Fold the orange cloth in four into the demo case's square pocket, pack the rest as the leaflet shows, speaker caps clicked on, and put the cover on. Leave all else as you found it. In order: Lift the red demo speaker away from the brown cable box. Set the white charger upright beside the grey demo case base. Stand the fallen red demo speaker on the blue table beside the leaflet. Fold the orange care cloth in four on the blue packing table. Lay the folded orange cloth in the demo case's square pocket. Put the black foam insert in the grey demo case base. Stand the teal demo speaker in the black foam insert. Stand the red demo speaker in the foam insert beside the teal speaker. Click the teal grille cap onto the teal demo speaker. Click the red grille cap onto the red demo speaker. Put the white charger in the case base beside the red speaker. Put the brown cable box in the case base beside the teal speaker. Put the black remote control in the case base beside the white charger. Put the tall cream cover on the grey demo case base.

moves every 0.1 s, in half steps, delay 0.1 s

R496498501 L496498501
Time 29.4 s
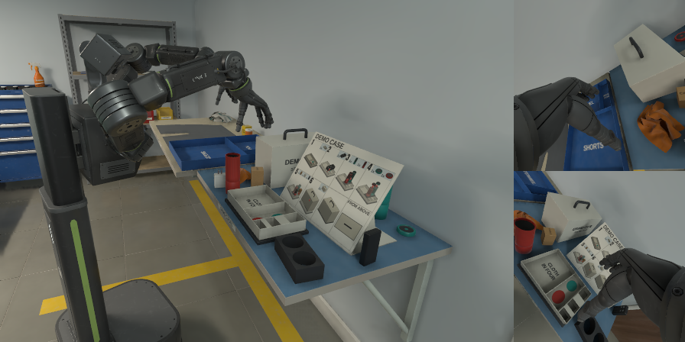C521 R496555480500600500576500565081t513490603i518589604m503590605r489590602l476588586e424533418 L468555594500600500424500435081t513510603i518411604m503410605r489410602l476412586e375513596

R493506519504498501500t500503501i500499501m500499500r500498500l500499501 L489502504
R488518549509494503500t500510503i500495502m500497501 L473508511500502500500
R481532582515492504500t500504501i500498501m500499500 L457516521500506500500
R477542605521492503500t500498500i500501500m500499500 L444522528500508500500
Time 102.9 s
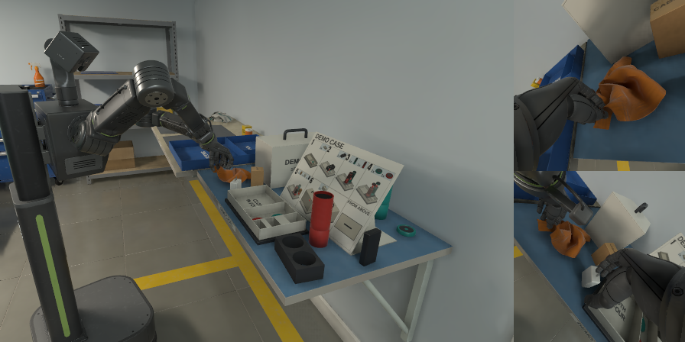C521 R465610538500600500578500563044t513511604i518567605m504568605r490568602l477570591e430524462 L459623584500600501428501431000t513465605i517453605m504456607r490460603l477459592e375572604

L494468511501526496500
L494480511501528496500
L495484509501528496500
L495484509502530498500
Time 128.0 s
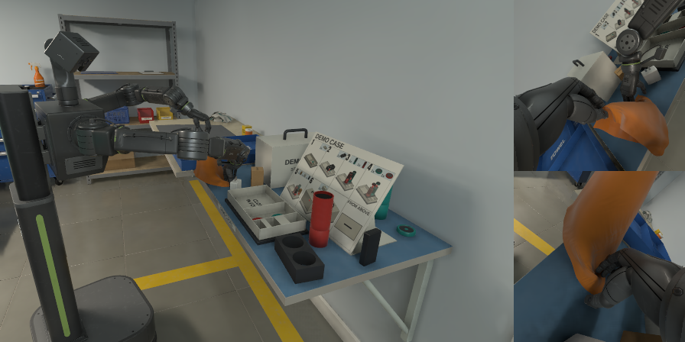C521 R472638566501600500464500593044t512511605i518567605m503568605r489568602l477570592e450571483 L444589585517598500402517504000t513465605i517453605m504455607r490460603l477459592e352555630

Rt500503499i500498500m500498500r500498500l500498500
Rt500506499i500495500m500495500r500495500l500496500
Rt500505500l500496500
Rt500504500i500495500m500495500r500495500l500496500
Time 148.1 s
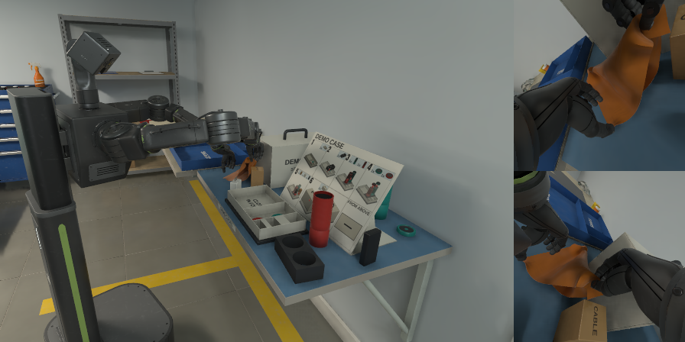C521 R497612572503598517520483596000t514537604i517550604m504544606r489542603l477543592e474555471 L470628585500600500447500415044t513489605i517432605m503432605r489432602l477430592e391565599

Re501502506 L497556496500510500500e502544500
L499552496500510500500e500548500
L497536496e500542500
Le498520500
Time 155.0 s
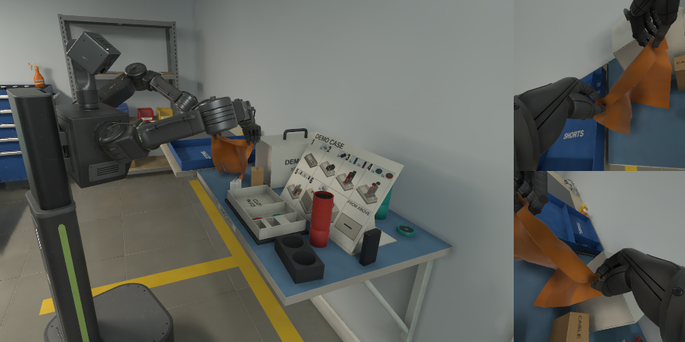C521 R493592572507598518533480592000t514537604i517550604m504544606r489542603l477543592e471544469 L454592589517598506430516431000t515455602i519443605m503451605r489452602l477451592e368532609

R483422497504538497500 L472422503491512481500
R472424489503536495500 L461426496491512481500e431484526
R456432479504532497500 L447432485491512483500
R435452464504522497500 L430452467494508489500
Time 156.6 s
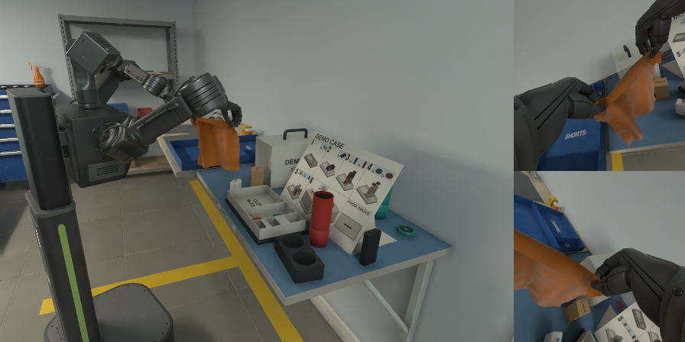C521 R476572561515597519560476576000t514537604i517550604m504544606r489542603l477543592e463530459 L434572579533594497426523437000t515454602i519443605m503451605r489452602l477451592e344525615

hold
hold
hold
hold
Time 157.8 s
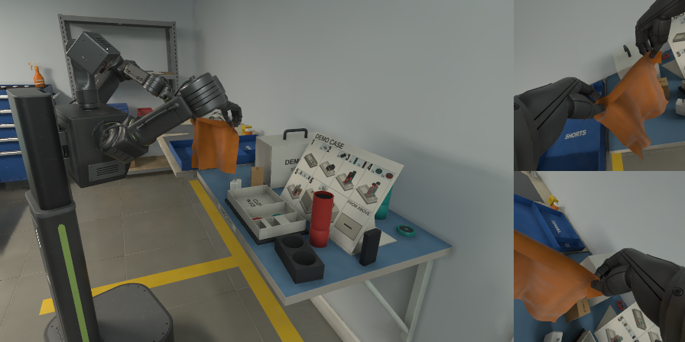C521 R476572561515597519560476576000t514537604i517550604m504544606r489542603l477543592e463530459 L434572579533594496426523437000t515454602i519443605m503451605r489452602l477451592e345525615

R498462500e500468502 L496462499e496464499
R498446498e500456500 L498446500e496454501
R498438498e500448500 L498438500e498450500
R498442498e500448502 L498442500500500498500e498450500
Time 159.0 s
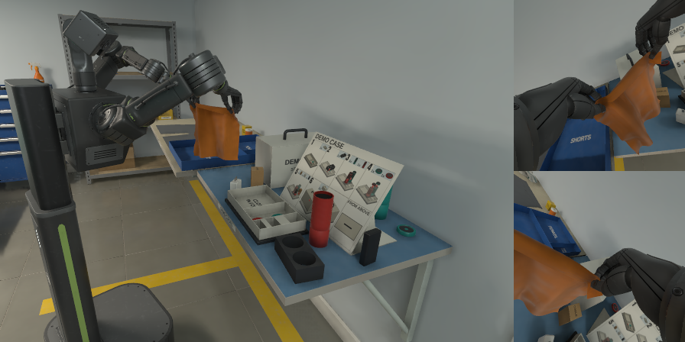C521 R476558561515597519560476576000t514537604i517550604m504544606r489542603l477543592e463517459 L434558579533594496426524437000t515454602i519443605m503451605r489452602l477451592e344511615

B500495505
B499486515
B499474528
B499464539
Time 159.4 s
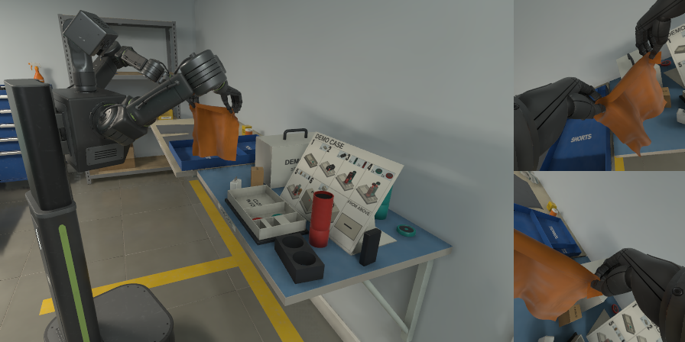C521 R476558562515597519558476578000t514537604i517550604m504544606r489542603l477543592e465517460 L433558580534594497427524435000t515454602i519443605m503451605r489452602l477451592e344511613

B499454548
B499447556
B499441563
B499437568
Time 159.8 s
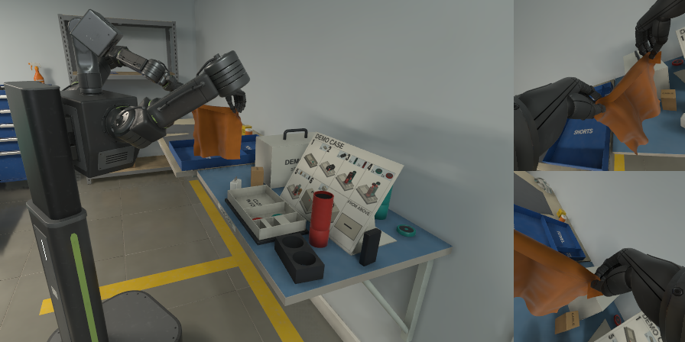C521 R480558565512597521546476586000t514537604i517550604m504544606r489542603l477543592e488517463 L435558575534594502438524425000t515454602i519443605m503451605r489452602l477451592e341511593

B499435570
B500435570
B500437567
B500441563
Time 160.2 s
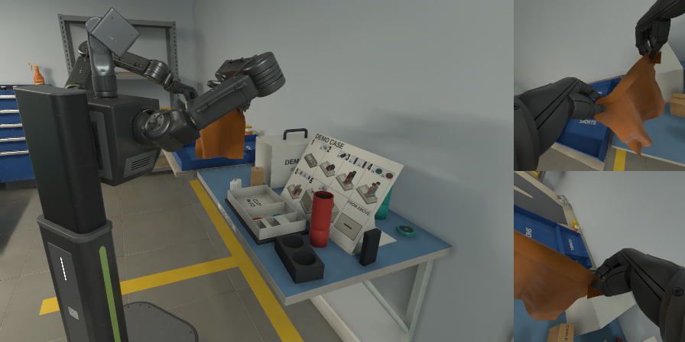C521 R483558570507597523528476593000t514537604i517550604m504544606r489542603l477543592e512517472 L438558571532594509454524414000t515454602i519443605m503451605r489452602l477451592e342511569

B499447556
B499454548
B499464539
B499474528
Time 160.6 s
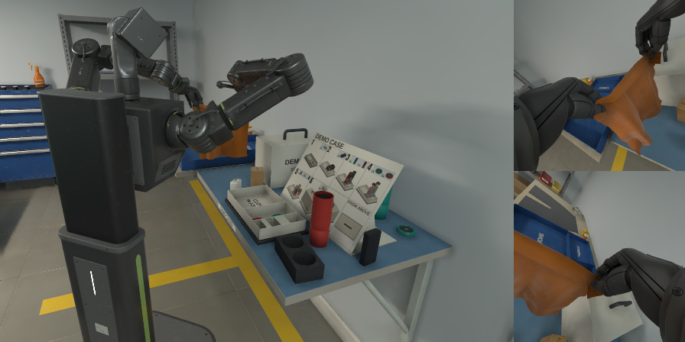C521 R487558574503597524513476596000t514537604i517550604m504544606r489542603l477543592e528517481 L441558568530594514468524408000t514454602i519443605m503451605r489452602l477451592e345511553

B499486516
hold
hold
hold
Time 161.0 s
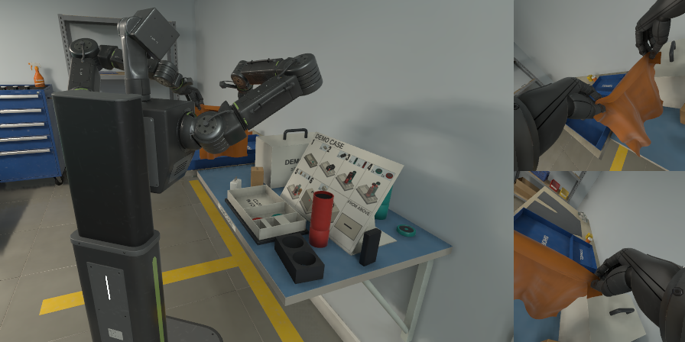C521 R486558576503597524509476597000t514537604i517550604m504544606r489542603l477543592e530517483 L441558568530594515472524407000t514454602i519443605m503451605r489452602l477451592e346511550

hold
hold
hold
R498498498
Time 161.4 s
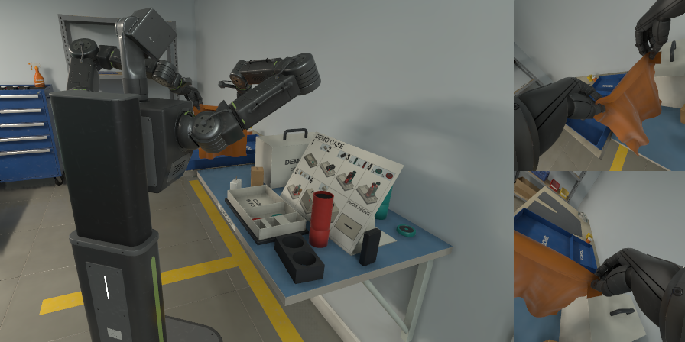C521 R486558576503597524509476597000t514537604i517550604m504544606r489542603l477543592e530517483 L441558568530594515472524407000t514454602i519443605m503451605r489452602l477451592e346511550

hold
hold
hold
hold
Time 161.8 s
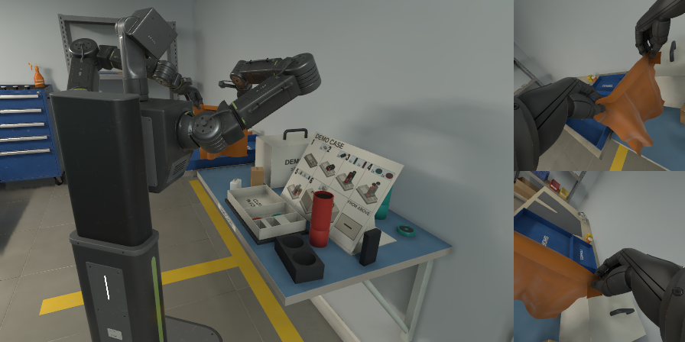C521 R486558576503597524509476597000t514537604i517550604m504544606r489542603l477543592e530517483 L441558568530594515472524407000t514454602i519443605m503451605r489452602l477451592e346511550

hold
hold
hold
hold
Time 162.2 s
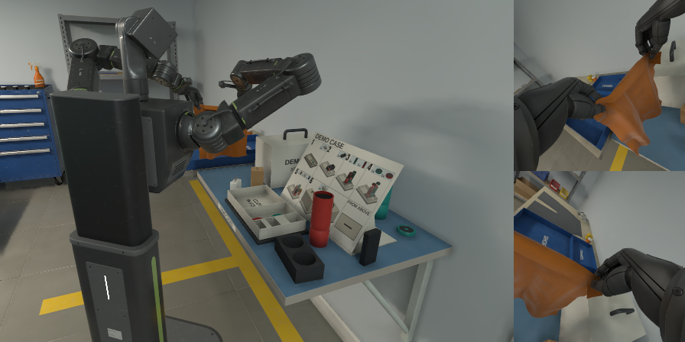C521 R486558576503597524509476597000t514537604i517550604m504544606r489542603l477543592e530517483 L441558568530594515472524407000t514454602i519443605m503451605r489452602l477451592e346511550

hold
hold
hold
hold
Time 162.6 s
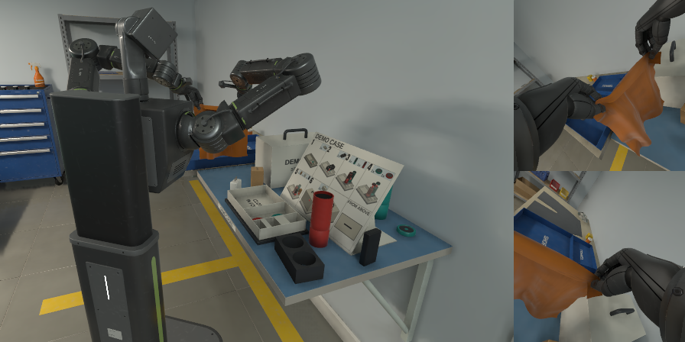C521 R486558576503597524509476597000t514537604i517550604m504544606r489542603l477543592e530517483 L441558568530594515472524407000t514454602i519443605m503451605r489452602l477451592e346511550

hold
hold
hold
hold
hold
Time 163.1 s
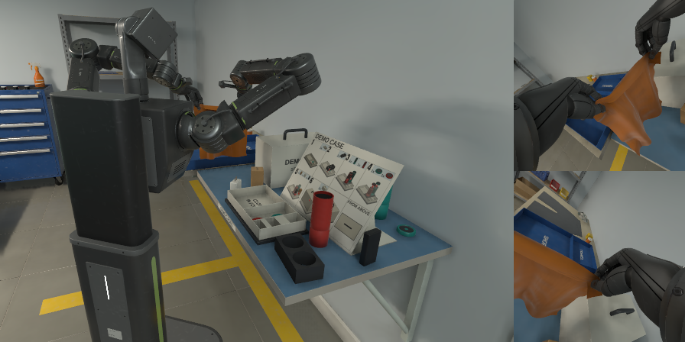C521 R486558576503597524509476597000t514537604i517550604m504544606r489542603l477543592e530517483 L441558568530594515472524407000t514454602i519443605m503451605r489452602l477451592e346511550

hold
hold
hold
R506498499500492500500 L506498489500492500500e521480490
R512498502500484500500 L516498477500486500500e543458479
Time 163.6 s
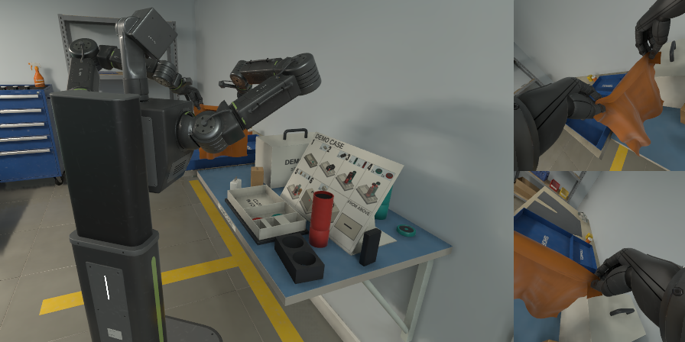C521 R486558576503597524509476597000t514537604i517550604m504544606r489542603l477543592e531517483 L441558568530594515472524407000t514454602i519443605m503451605r489452602l477451592e347510549

R521498505500478500500 L527498467500478500500e565442465
R525502504502474500500 L532502462500474500500e576438457
R525514504500474500500 L532514464500474500500e584444455
R519528505498476500500 L529528469498476500500e584454455
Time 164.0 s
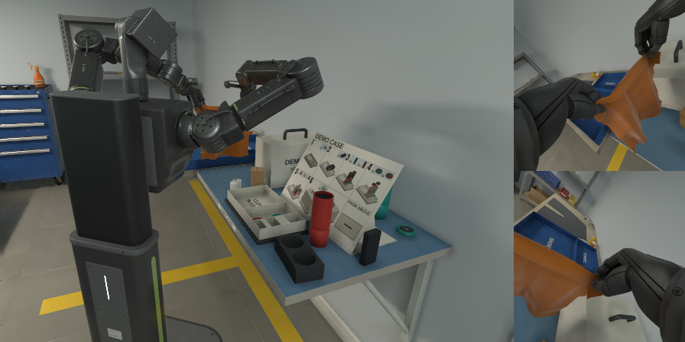C521 R490558577500597524496476597000t514537604i517550604m504544606r489542603l477543592e534521481 L446558563528594518484523404000t514454602i519443605m503451605r489452602l477451592e359500543

R513548504498484500500 L519550479498484500500e572472470
R505568503496490501500e514536510 L508566488496492501500e557494490
R500578500496496501500e515542516 L501578494496498501500e543514513
R496584501 L498582498494500501500e537526526
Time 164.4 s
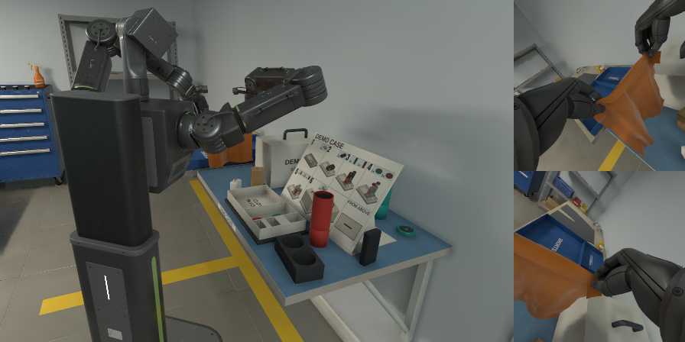C521 R492565578497597523487477596000t514537604i517550604m504544606r489542603l477543592e536525481 L449566560526595520493522403000t514454602i519443605m503452605r489452602l477451592e369497539

R495584505496500499500 L495586505e532534533
R492584512494500499500 L492584512494502501500e526540536
R484582527494500499500 L484582527e508550547
R477578542494500499500 L477578542494502499500e486568563
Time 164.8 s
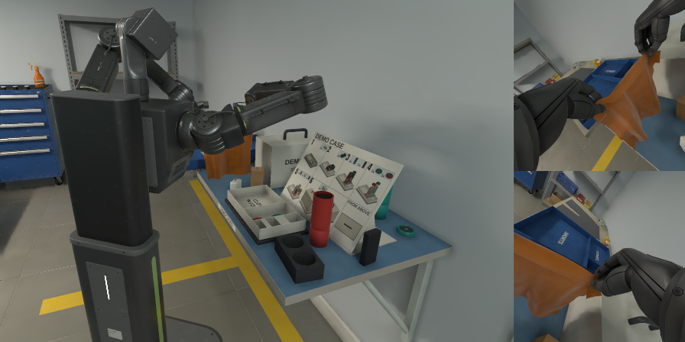C521 R492580579497598520486480597000t514537604i517550604m504544606r489542603l477543592e537531485 L449580561525595517493519402000t514454602i519443605m503452605r489452602l477451592e375502544

R471574558494500499500 L471574558494502499500e470572564
R469570566494500499500 L467572566494502499500e464566553
R467568568494500499500 L467568566494502501500
R467566568496500499500 L467566566494500501500e460564539
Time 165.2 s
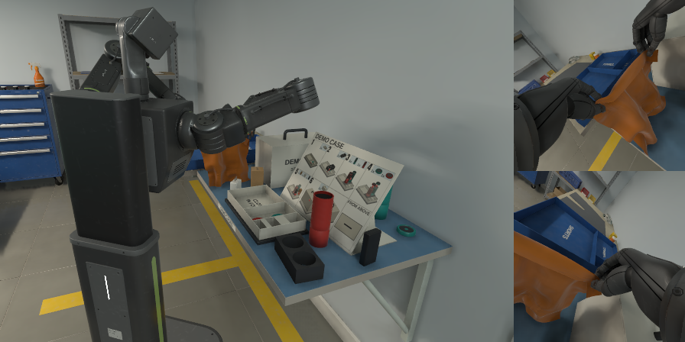C521 R487596589498599515486485598000t514537604i517550604m504544606r489542603l477543592e530534501 L444596571526596512491515401000t514454602i519443605m503452605r489452602l477451592e370515556

R469564568496500499500 L469564566494500501500e454574540
R467560568496500499500 L467562570494502501500e446584540
R467556570494500499500 L466558573494502501500e441586534
R468550572494500499500 L466552573494502501500e444578526
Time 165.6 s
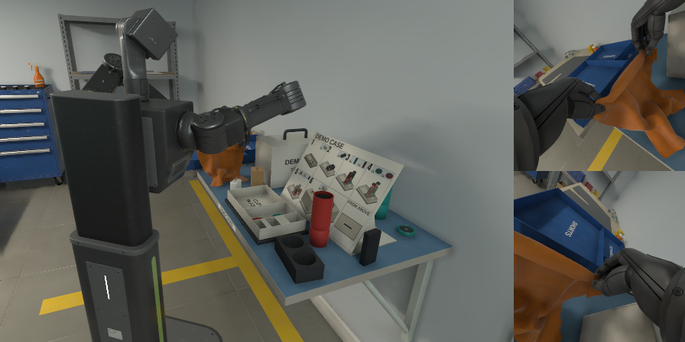C521 R482606599498599511486488598000t514537604i517550604m504544606r489542603l477543592e524538512 L440606581525596509491511401000t514454602i519443605m503452605r489452602l477451592e363525561

R468544572494502499500 L465546571494502499500e448576519
R468538572494502499500 L467540570494502499500e457560511
R468534572493500497500 L467536570492502501500e471546507
R469532570493500497500 L469534570492502501500e474542504
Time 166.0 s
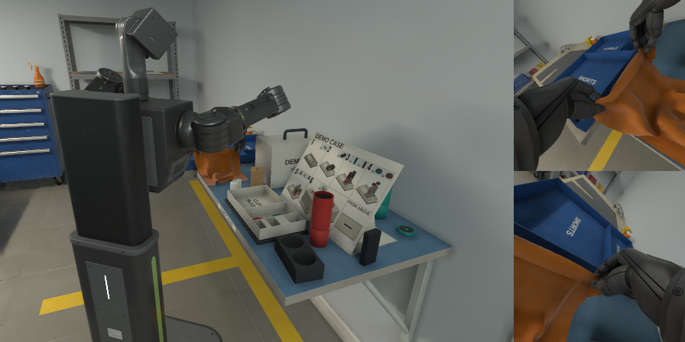C521 R476615612499600507486493599000t514537604i517550604m504544606r489542603l477543592e513543524 L434614594525597504489507401000t514454602i519443605m503452605r489452602l477451592e354537564

R472528564494500499500 L472530564e476544504
R478522552 L476524553496500499500
R485512533498500500500 L485514531
R494504513
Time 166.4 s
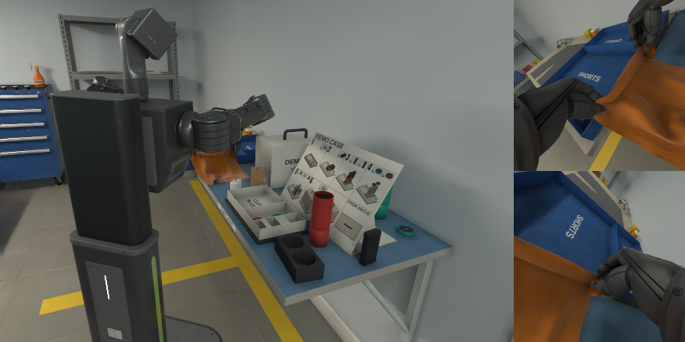C521 R471620623499600502486498599000t514537604i517550604m504544606r489542603l477543592e500553532 L429620605524597499488502401000t514454602i519443605m503452605r489452602l477451592e349544565

L500500500500500500500
hold
hold
L500498498
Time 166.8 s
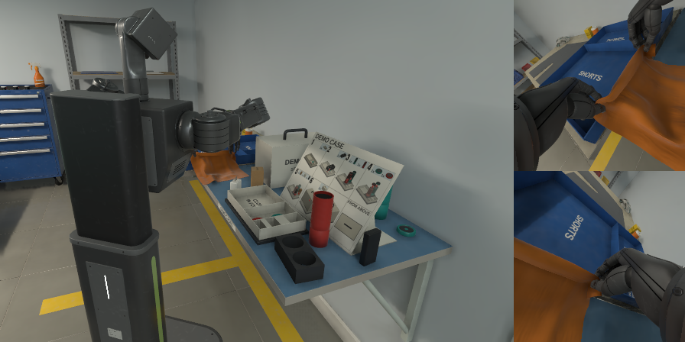C521 R470621625499600502486498599000t514537604i517550604m504544606r489542603l477543592e498555534 L428621607524597499488502401000t514454602i519443605m503452605r489452602l477451592e349545565

hold
hold
R501498496 L501498496
hold
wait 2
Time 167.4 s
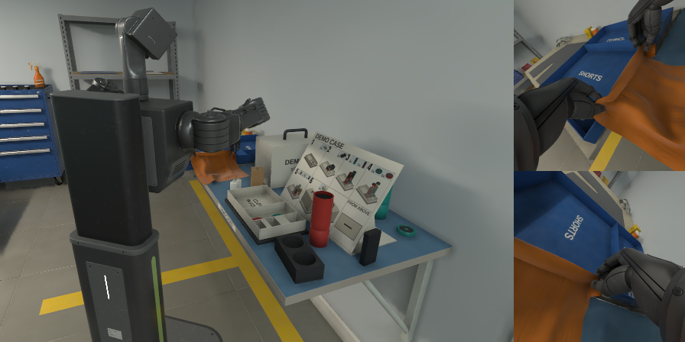C521 R470621625500600502486498599000t514537604i517550604m504544606r489542603l477543592e498555533 L428621607524597499488502401000t514454602i519443605m503452605r489452602l477451592e349545565

hold
R505490479502500500500 L505490481502500500500
R511480460504500499500 L512482462504498499500
R520470436506500501500 L520470438506498499500
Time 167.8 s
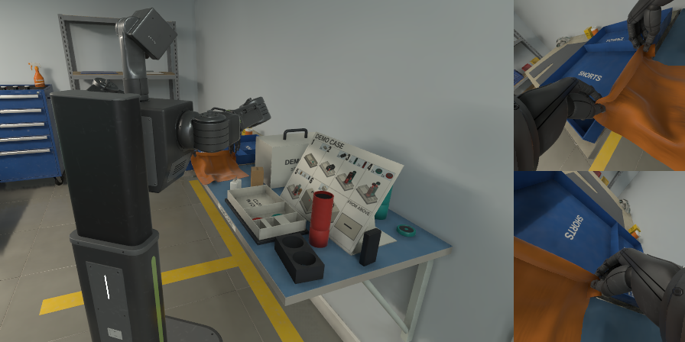C521 R471620623500600503486497599000t514537604i517550604m504544606r489542603l477543592e501552532 L429620605525597500488503401000t514454602i519443605m503452605r489452602l477451592e349545565

R525464421508500501500 L524464425508498501500
R526460412509500503500e581458440 L527458418508498501500e518478499
R526454412509500503500e580468434 L527454418510498498500e524472498
R524446417509500503500 L525448419510498498500
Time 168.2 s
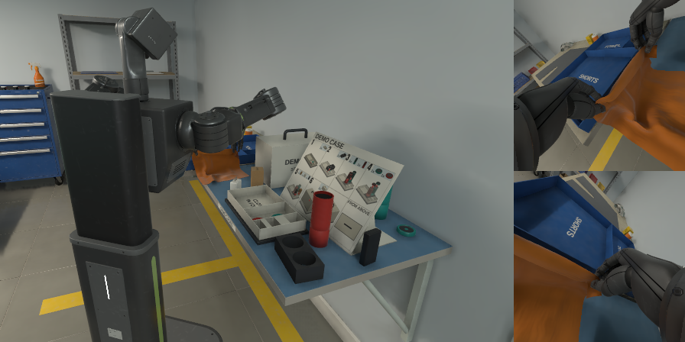C521 R475614612499600508486492599000t514537604i517550604m504544606r489542603l477543592e511545525 L433614594525597504490507401000t514454602i519443605m503452605r489452602l477451592e350543565

R525440419508500501500 L523442421508498499500
R522432423508500501500 L522434425508498499500
R520426426508500501500 L521426430508498499500e534442488
R519422430508500501500 L521422430508498499500e545414476
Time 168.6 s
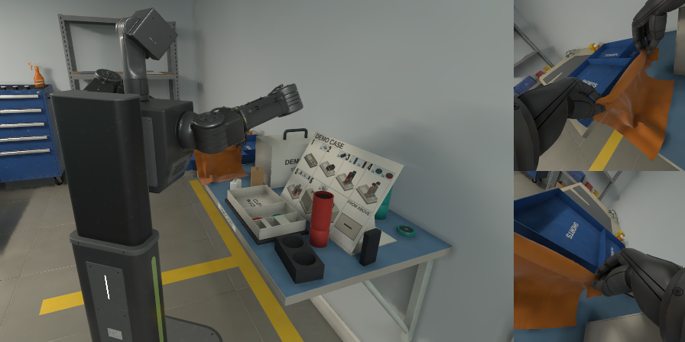C521 R480604599499599513486487598000t514537604i517550604m504544606r489542603l477543592e524540513 L437604581525596510491513401000t514454602i519443605m503452605r489452602l477451592e354537564

R519418432508500501500 L519420432508498501500e551394463
R519418432508500501500 L517420432508498501500e552386449
R517416432509500503500 L517418434508498499500e548386435
R517418432508500501500 L517420434508498499500e546388423
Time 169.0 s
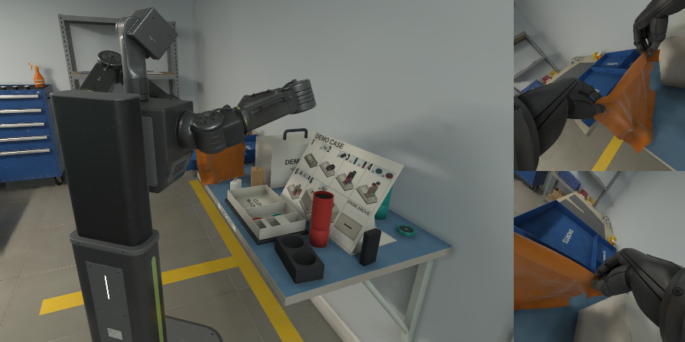C521 R484589586498598520487480597000t514537604i517550604m504544606r489542603l477543592e533534496 L442588568526595516493519402000t514454602i519443605m503452605r489452602l477451592e364515556

R516422437506500501500 L516424438508498499500e539398416
R513434447506500501500 L511436447508498499500e529422430
R509448460 L509450460
R504470477 L504470477
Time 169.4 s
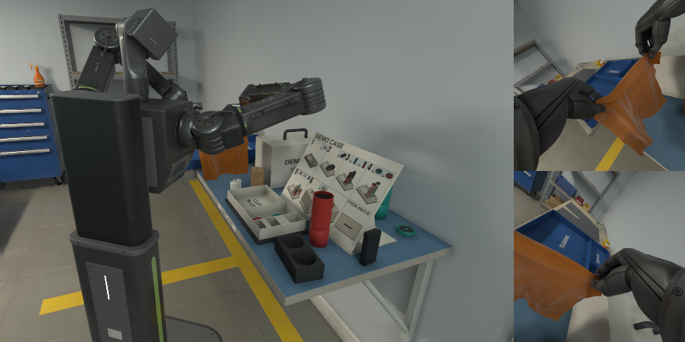C521 R487577576497597524487476596000t514537604i517550604m504544606r489542603l477543592e537532484 L445577559526594521494523403000t514454602i519443605m503452605r489452602l477451592e370500543

R498486490
hold
R498498498
hold
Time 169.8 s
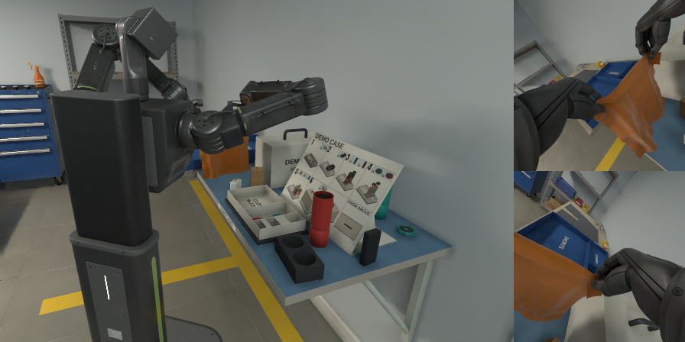C521 R487575575497597524487476596000t514537603i517550604m504544606r489542603l477543592e538532483 L445575558526594521494523403000t514454602i519443605m503452605r489452602l477451592e370499543

hold
hold
hold
hold
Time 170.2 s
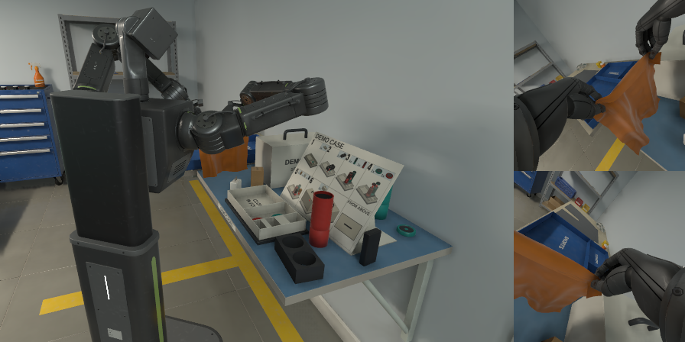C521 R487575575497597524487476596000t514537604i517550604m504544606r489542603l477543592e538532483 L445575558526594521494523403000t514454602i519443605m503452605r489452602l477451592e370499543

hold
hold
hold
hold
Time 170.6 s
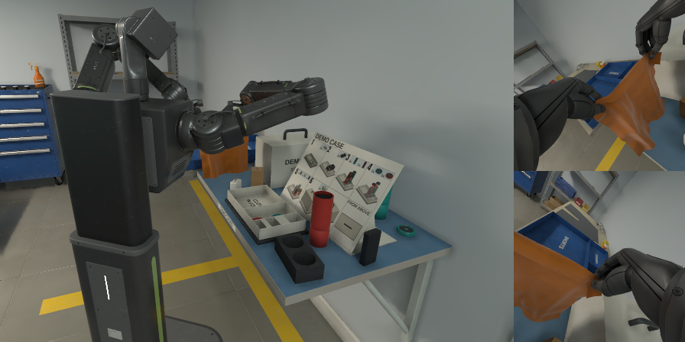C521 R487575575497597524487476596000t514537603i517550604m504544606r489542603l477543592e538532483 L445575558526594521494523403000t514454602i519443605m503452605r489452602l477451592e370499543

hold
hold
hold
hold
